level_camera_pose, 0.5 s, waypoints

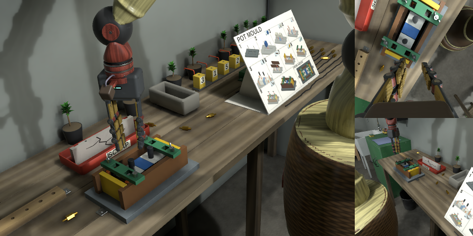R -150 494 797, 0 100 0, 98 0 -18, 37. Camera 693, -3 49 87, 100 7 0
R463624449500600500598500482037

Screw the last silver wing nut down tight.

R463615449500600500598500482060
